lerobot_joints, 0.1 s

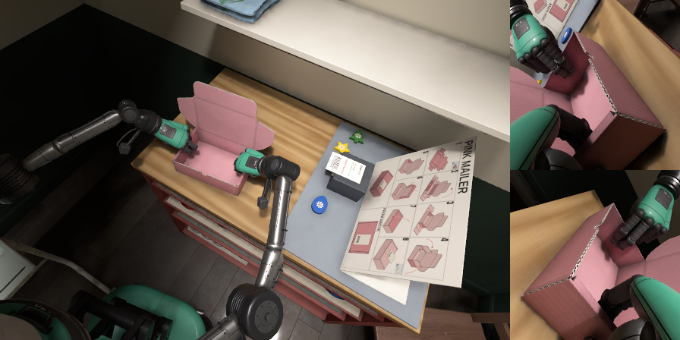R joints 70 40 -42 63 93 -76 -84, 655 -242 893, 34 5 -94, 4 100 7, 4, tips 15 42 122, 22 60 123, 7 60 123, -10 43 56, -22 42 51. L joints 82 16 -64 58 89 -61 -67, 664 -9 893, 34 -5 -94, 4 100 -4, 4, tips 14 -43 122, 23 -61 124, 5 -62 123, -10 -43 56, -22 -41 51. Torso joints 207. Base. Camera 250 -365 1640, 49 12 -87, 33 -94 6
{"right_j1.pos": 69.7, "right_j2.pos": 39.5, "right_j3.pos": -42.2, "right_j4.pos": 63.5, "right_j5.pos": 93.0, "right_j6.pos": -75.5, "right_j7.pos": -83.8, "right_grip.pos": 4, "right_thumb_x.pos": 15.3, "right_thumb_y.pos": 41.6, "right_thumb_z.pos": 121.9, "right_index_x.pos": 22.0, "right_index_y.pos": 60.1, "right_index_z.pos": 123.4, "right_middle_x.pos": 6.8, "right_middle_y.pos": 60.2, "right_middle_z.pos": 123.4, "right_ring_x.pos": -9.9, "right_ring_y.pos": 42.8, "right_ring_z.pos": 56.1, "right_little_x.pos": -21.9, "right_little_y.pos": 42.0, "right_little_z.pos": 50.6, "left_j1.pos": 82.1, "left_j2.pos": 16.3, "left_j3.pos": -64.3, "left_j4.pos": 58.4, "left_j5.pos": 89.3, "left_j6.pos": -61.5, "left_j7.pos": -66.9, "left_grip.pos": 4, "left_thumb_x.pos": 13.8, "left_thumb_y.pos": -42.9, "left_thumb_z.pos": 122.2, "left_index_x.pos": 22.9, "left_index_y.pos": -61.2, "left_index_z.pos": 123.7, "left_middle_x.pos": 5.2, "left_middle_y.pos": -61.8, "left_middle_z.pos": 123.4, "left_ring_x.pos": -10.0, "left_ring_y.pos": -42.9, "left_ring_z.pos": 56.0, "left_little_x.pos": -21.8, "left_little_y.pos": -41.4, "left_little_z.pos": 50.7, "t1.pos": 206.9, "forward.pos": 0.0, "left.pos": 0.0, "turn_left.pos": 0.0}

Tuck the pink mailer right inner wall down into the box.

{"right_j1.pos": 72.1, "right_j2.pos": 36.2, "right_j3.pos": -42.8, "right_j4.pos": 57.6, "right_j5.pos": 92.4, "right_j6.pos": -76.2, "right_j7.pos": -87.5, "right_grip.pos": 0, "right_thumb_x.pos": 19.0, "right_thumb_y.pos": 69.8, "right_thumb_z.pos": 106.7, "right_index_x.pos": 22.0, "right_index_y.pos": 50.1, "right_index_z.pos": 120.4, "right_middle_x.pos": 5.8, "right_middle_y.pos": 48.6, "right_middle_z.pos": 117.7, "right_ring_x.pos": -10.0, "right_ring_y.pos": 43.0, "right_ring_z.pos": 56.1, "right_little_x.pos": -21.6, "right_little_y.pos": 42.0, "right_little_z.pos": 50.5, "left_j1.pos": 82.5, "left_j2.pos": 14.6, "left_j3.pos": -64.2, "left_j4.pos": 55.4, "left_j5.pos": 89.0, "left_j6.pos": -60.8, "left_j7.pos": -67.6, "left_grip.pos": 1, "left_thumb_x.pos": 18.6, "left_thumb_y.pos": -71.4, "left_thumb_z.pos": 106.4, "left_index_x.pos": 21.1, "left_index_y.pos": -49.4, "left_index_z.pos": 119.3, "left_middle_x.pos": 5.1, "left_middle_y.pos": -49.6, "left_middle_z.pos": 118.0, "left_ring_x.pos": -10.4, "left_ring_y.pos": -42.3, "left_ring_z.pos": 56.2, "left_little_x.pos": -21.4, "left_little_y.pos": -41.4, "left_little_z.pos": 50.7, "t1.pos": 206.9, "forward.pos": 0.0, "left.pos": 0.0, "turn_left.pos": 0.0}
